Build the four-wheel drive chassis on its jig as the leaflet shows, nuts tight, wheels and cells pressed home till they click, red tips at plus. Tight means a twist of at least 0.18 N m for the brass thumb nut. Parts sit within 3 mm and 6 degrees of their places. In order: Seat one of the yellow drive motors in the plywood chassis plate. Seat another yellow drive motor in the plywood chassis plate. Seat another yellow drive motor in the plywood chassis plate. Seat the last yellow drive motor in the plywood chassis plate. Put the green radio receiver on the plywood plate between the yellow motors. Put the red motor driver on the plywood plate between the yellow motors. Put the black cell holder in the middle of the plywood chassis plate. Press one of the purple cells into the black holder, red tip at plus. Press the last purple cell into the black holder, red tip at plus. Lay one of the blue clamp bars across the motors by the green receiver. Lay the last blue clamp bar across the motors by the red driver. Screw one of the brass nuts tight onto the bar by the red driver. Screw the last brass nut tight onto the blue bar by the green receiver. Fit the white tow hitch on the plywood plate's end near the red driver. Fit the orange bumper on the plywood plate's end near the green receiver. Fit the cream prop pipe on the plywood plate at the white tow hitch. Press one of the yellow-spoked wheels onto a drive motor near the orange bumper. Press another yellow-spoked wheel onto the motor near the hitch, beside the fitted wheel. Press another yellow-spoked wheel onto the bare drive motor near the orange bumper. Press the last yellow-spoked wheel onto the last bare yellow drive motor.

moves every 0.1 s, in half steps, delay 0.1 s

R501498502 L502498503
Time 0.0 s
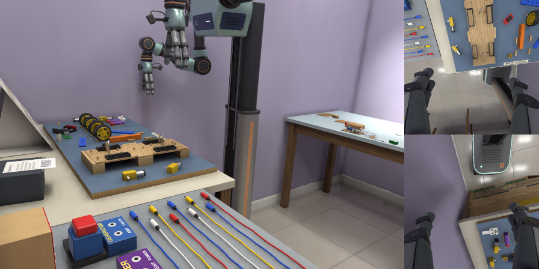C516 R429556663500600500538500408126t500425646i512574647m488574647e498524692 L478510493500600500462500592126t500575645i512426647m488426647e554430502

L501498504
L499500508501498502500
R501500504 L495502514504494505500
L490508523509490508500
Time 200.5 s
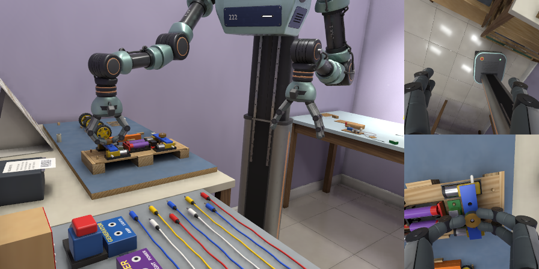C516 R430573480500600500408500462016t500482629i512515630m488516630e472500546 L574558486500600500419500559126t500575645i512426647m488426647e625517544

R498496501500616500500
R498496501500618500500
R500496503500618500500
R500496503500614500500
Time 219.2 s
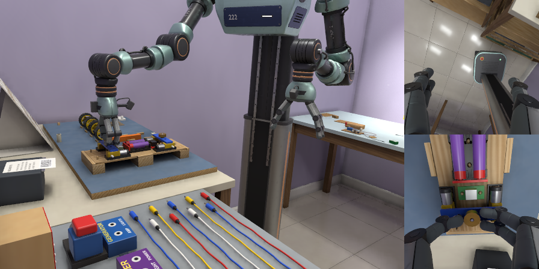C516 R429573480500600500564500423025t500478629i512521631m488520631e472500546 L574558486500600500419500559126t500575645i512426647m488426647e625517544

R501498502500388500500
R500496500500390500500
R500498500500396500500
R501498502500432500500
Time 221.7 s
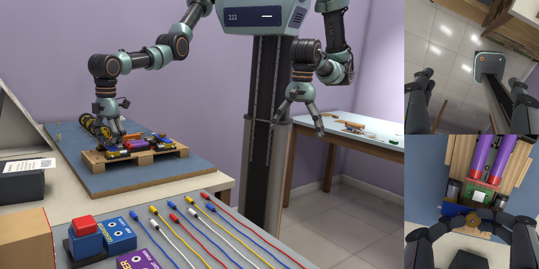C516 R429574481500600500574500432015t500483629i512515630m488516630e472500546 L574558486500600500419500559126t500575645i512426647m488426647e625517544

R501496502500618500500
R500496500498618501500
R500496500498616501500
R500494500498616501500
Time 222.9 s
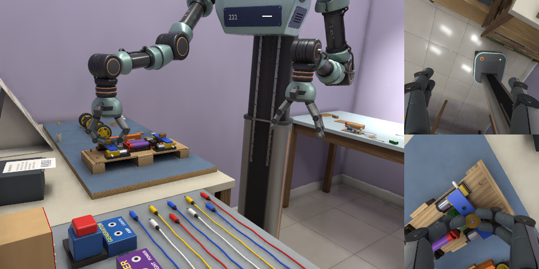C516 R430574480500600500400500508015t500483629i512513630m488516631e472500546 L574558486500600500419500559126t500575645i512426647m488426647e625517544

hold
hold
R501494504498534501500t500517489i500489493m500483490
R501496504498562501500
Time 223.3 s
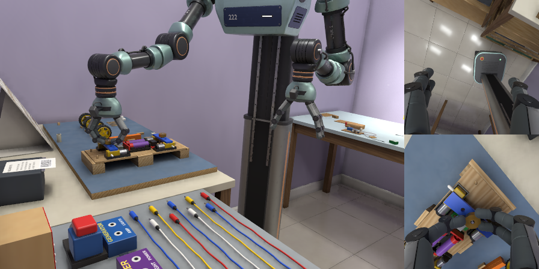C516 R430574480500600501401500516014t500483629i512513630m488516631e472499546 L574558486500600500419500559126t500575645i512426647m488426647e625517544

R504498505499550498500
Rt500517490i500492496m500479489
Ri500498501m500477488
R507498510t500518489i500500503
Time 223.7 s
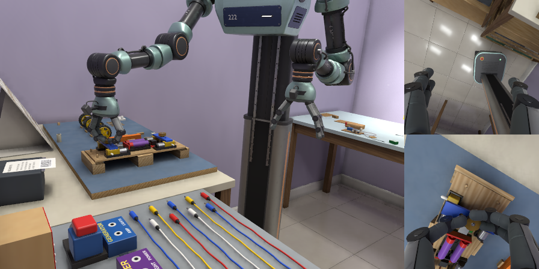C516 R429573479500600500410500544010t500485629i512504625m488519631e472499546 L573558485500600500419500559126t500575645i512426647m488426647e625517544

hold
R506500511502502499500
Rt500513491m500481490
Rt500505497i500500501m500493497
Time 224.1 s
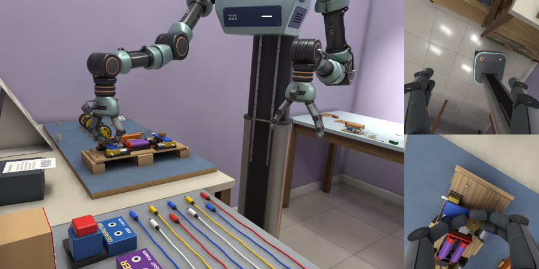C516 R429573479500600500410500544010t500485630i512505626m488519632e472499546 L573558486500600500419500559126t500575645i512426647m488426647e625517544

Rt500499500i500501500m500501500
Rt500498500i500502500m500502500
Rt500497499i500504500m500503500
Rt500497499i500505501m500503500
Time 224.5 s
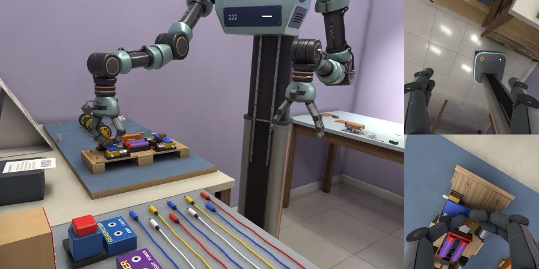C516 R429573479500600500410500545013t500483631i512505626m488521632e472499546 L574558485500600500419500559126t500575645i512426647m488426647e625517544

Rt500494499i500515503m500505499
Rt500496500i500519504m500505498
Ri500521505m500502499
Rm500497499
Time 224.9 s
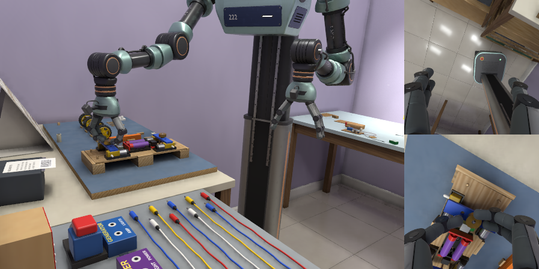C516 R429573479500600500411500545026t500478629i512515628m488526631e472499546 L574558485500600500419500559126t500575645i512426647m488426647e625517544

R502496503i500502501m500495500
R503484500i500496500
R502468499i500495500
R501458502
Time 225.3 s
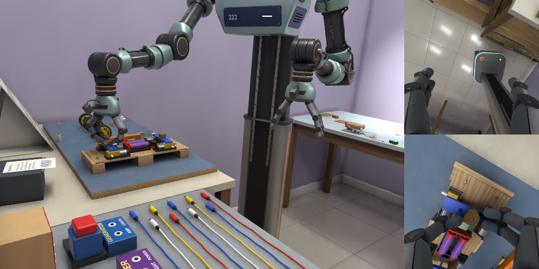C516 R430572480500600500411500545030t500477630i512525631m488522631e472500546 L573558486500600500419500559126t500575645i512426647m488426647e625517544

R502458503
R502472503
hold
hold
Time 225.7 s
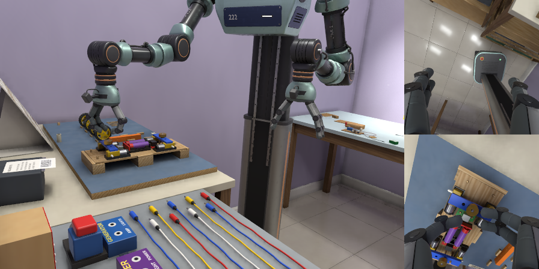C516 R430565480500600500411500545028t500477630i512522631m488522631e473501547 L574558486500600500419500559126t500575645i512426647m488426647e625517544

hold
hold
hold
Rt500495506i500506506m500506506
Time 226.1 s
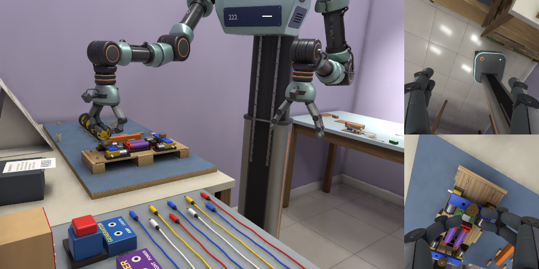C516 R430565480500600500411500545028t500477630i512522631m488522631e473501547 L574558486500600500419500559126t500575645i512426647m488426647e625517544

Rt500479515i500522515m500522515
Rt500462516i500540516m500540516
Rt500460510i500543509m500544509
Rt500472502
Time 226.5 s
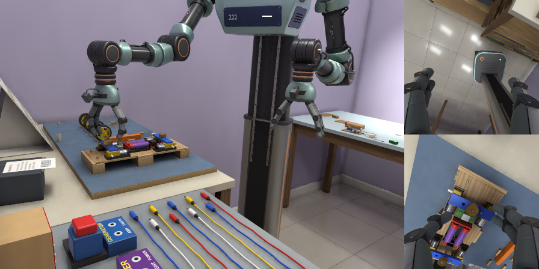C516 R430565480500600500411500545086t500449647i512552648m488552648e473501547 L574558486500600500419500559126t500575645i512426647m488426647e625517544

Rt500483498i500514498m500514498
hold
hold
R501494502t500504500i500496500m500496500
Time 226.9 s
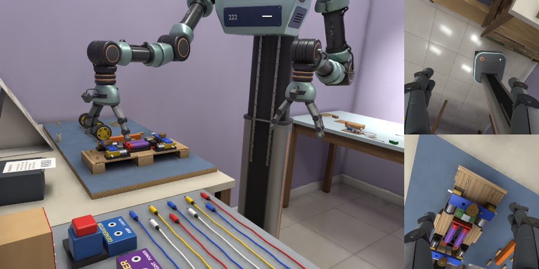C516 R430565480500600500411500545126t500425646i512573647m488574647e473501547 L574558486500600500419500559126t500575645i512426647m488426647e625517544

R501490502t500512500i500488500m500488500
R501492502498500501500t500511500i500488500m500489500
Rt500510499i500489499m500490499
Rt500507499i500489499m500490499
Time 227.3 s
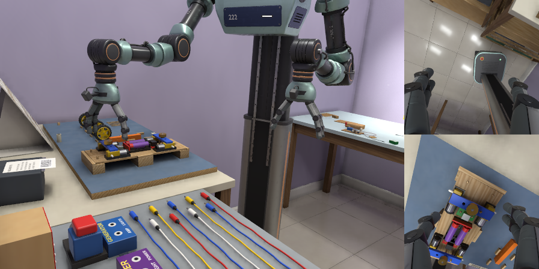C516 R430564480500600500411500545108t500436646i512561647m488562647e473501547 L574558486500600500419500559126t500575645i512426647m488426647e625517544

Rt500506500i500489500m500489500
Rt500506500i500488500m500488500
Rt500507500i500487500m500488500
Rt500508500i500488500m500488500
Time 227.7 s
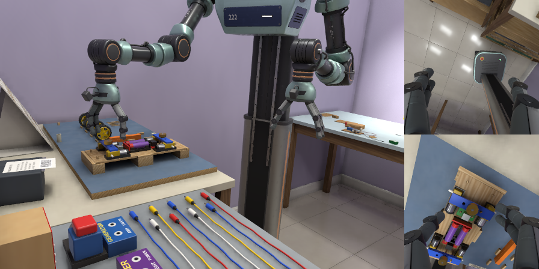C516 R430564480500600500411500545087t500444646i512548647m488549647e473501547 L574558486500600500419500559126t500575645i512426647m488426647e625517544

Rt500508500i500488500m500488500 B500500497
Rt500509500i500488500m500488500 B499502487
Rt500509500i500490500m500488500 B498504472
Rt500509500i500495500m500495500 B497506458
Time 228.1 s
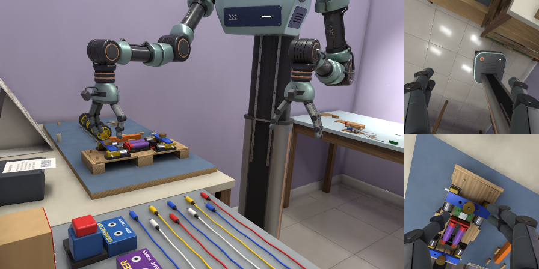C516 R428564483500600500412500547062t500455646i512533647m488534647e473501548 L572558485500600500421500561126t500575645i512426647m488426647e625517543

Rt500511500i500496500m500495500 B497508446
Rt500512500i500498500 B496510435
Rt500503499i500496499m500496499 B496510430
Rt500512497i500489498m500489498 B496511426
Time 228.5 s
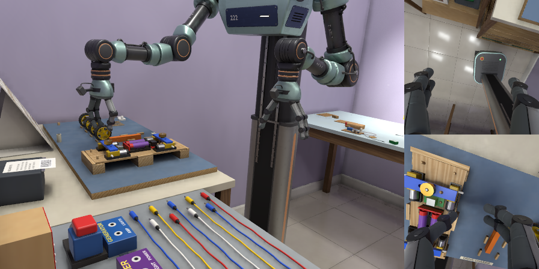C516 R418564505500600500421500561044t500467646i512528647m488528647e473501561 L561558484500600500432500573126t500575645i512426647m488426647e623517533

Rt500504500i500498500m500498500 B496511425
Rt500512498i500494499m500493499 B496511429
Rt500498501i500506501m500505501 B496510433
Ri500505501m500505501 B497508443
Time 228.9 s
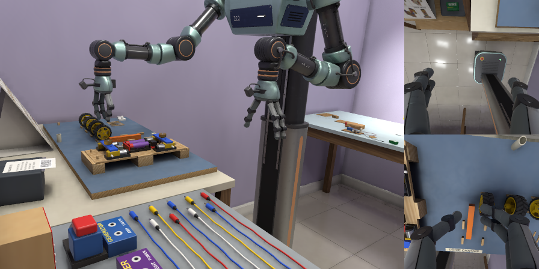C516 R411564536500600500436500576029t500476644i512522645m488522646e477501578 L546558484500600500449500586126t500575645i512426647m488426647e617517519

B498506455
B498504468
R501498502 B499502484
hold
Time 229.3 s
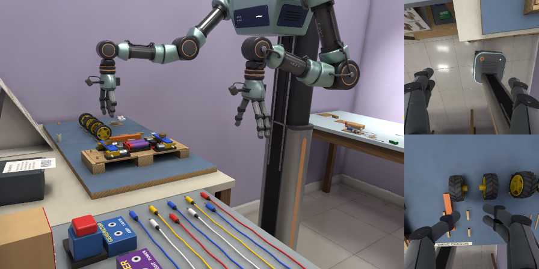C516 R410564553500600500445500584039t500471645i512527647m488527647e481501589 L537558486500600500460500592126t500575645i512426647m488426647e611517511

hold
R502498506500502500500 B500500500
R498500531500518500500
R497502562500536500500
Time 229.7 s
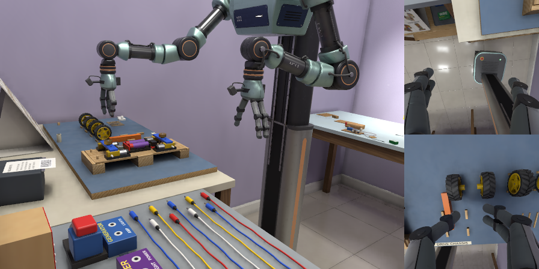C516 R410563554500600500447500585039t500471645i512527647m488527647e482501590 L537558486500600500460500592126t500575645i512426647m488426647e611517510

R494504592500552500500
R491504612500564500500
R490506617500568500500
R489506618500570500500
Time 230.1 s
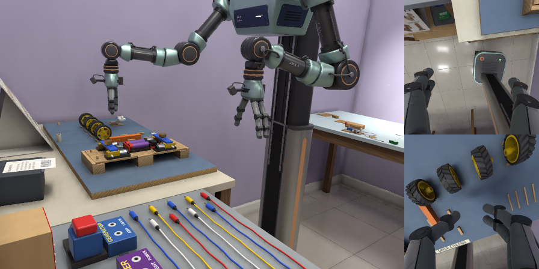C516 R408565574500600500485500599039t500471645i512527647m488527647e482506601 L537558486500600500460500592126t500575645i512426647m488426647e611517510

R489506616500570500500
R491506614500568500500
R490506617500568500500
R490504617500570500500
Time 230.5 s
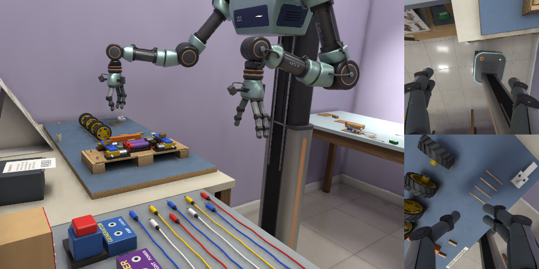C516 R405566599500600500535500594039t500471645i512527647m488528647e482508619 L537558486500600500460500592126t500575645i512426647m488426647e611517510

R492504616500570500500
R492508613500568500500
R492518596500558500500
R495530576500546500500
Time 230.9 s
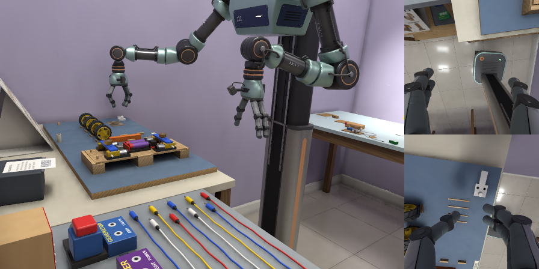C516 R403568623500600500576500565039t500471645i512527647m488528647e481505635 L537557486500600500460500592126t500575645i512426647m488426647e611517510

R498540544500526500500
R501542514501510502500
R502526499
hold
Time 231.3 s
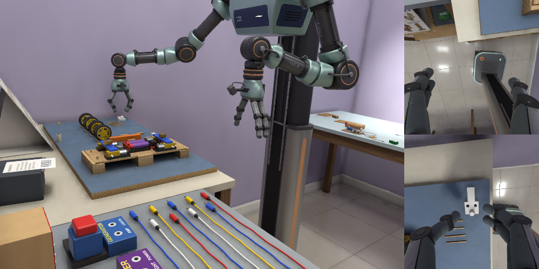C516 R402577631500600500586500552039t500471645i512527647m488528647e480502637 L537558486500600500460500592126t500575645i512426647m488426647e611517510

hold
hold
hold
hold
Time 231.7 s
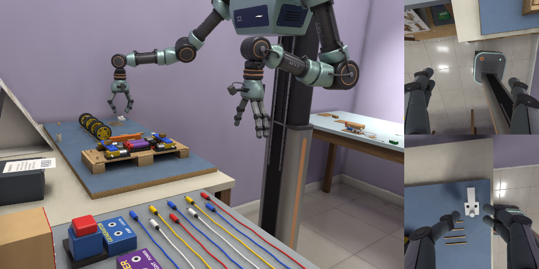C516 R402577631500600500586500552039t500471645i512527647m488528647e480503637 L537557486500600500460500592126t500575645i512426647m488426647e611517510

R502498496
hold
hold
hold
R503518500
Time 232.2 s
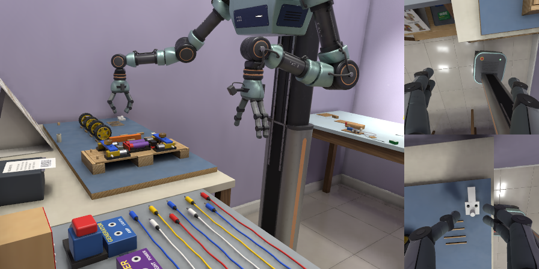C516 R402577631500600500586500552039t500471645i512527647m488528647e480503637 L537558486500600500460500592126t500575645i512426647m488426647e611517510

R504538499
R505542496
R502530499
R503516500
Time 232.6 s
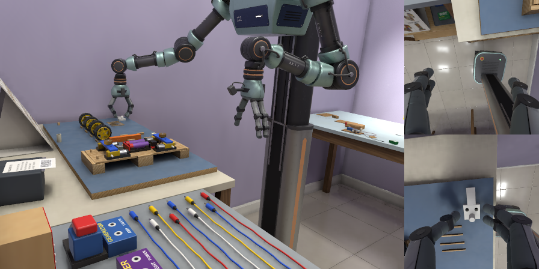C516 R402584630500600500586500552039t500471645i512527647m488528647e478502634 L537558486500600500460500592126t500575645i512426647m488426647e611517510

hold
hold
Ri500501500m500501500
Rt500504500i500496500m500496500
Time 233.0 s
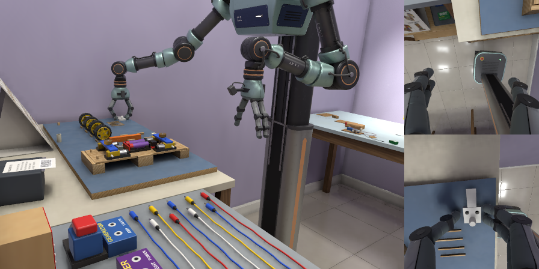C516 R402586631500600500585500552039t500471645i512527646m488527646e477502633 L537558486500600500460500592126t500575645i512426647m488426647e611517510

hold
Rt500504500i500495500m500496500
Rt500504500i500495500m500495500
Rt500504500i500495500m500495500
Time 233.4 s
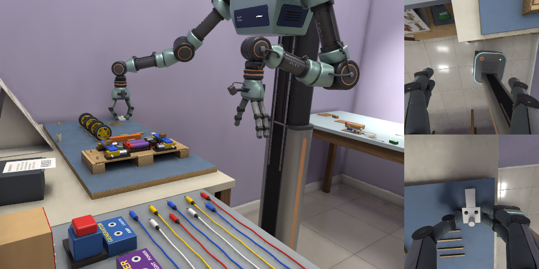C516 R402586631500600500585500552032t500475645i512525647m488525647e478502633 L537558486500600500460500592126t500575645i512426647m488426647e611517510

Rt500504500i500495500m500495500
Rt500499500i500494500m500494500
Ri500499500
Rt500503499i500497499m500497499
Rt500507498i500496498m500497498
Rt500506499m500496499
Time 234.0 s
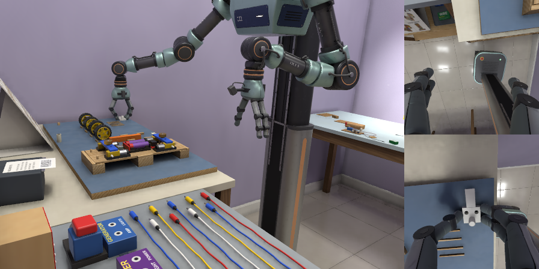C516 R402586631500600500585499552029t500477645i512523647m488524647e477502633 L537558486500600500460500592126t500575645i512426647m488426647e611517510

R499498498t500504499i500496499m500495499
R500494497i500495499m500496499
R502482499500498500500m500494499
R508468497500490500500m500496499
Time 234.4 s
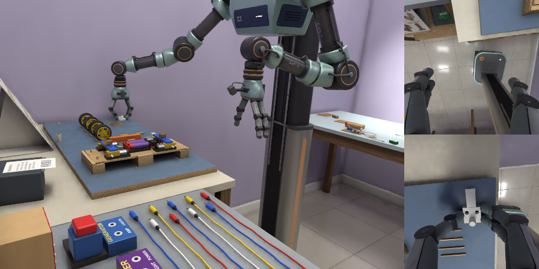C516 R402585630500600500585500552028t500478645i512523647m488523647e477502633 L537558486500600500460500592126t500575645i512426647m488426647e611517510

R520466483500464500500
R533472468500436500500t500503500m500498500
R542474456500416500500t500500501i500499501m500498501
R545476454500408500500t500502501i500497501m500497501
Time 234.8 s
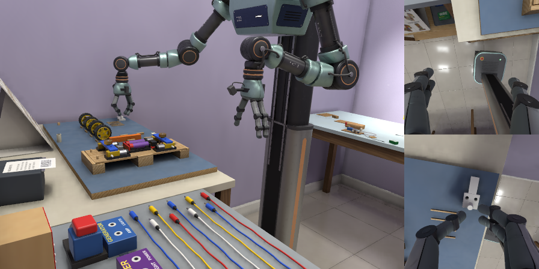C516 R406579626500600500564500577020t500482644i512519646m488519646e483506636 L537557486500600500460500592126t500575645i512426647m488426647e611517510

R546478451499406498500t500503501i500497501m500496501
R537482462499424498500t500504500i500495500m500495500
R518490481499460498500t500504500i500495500m500494500
Rt500505500i500495500m500494500
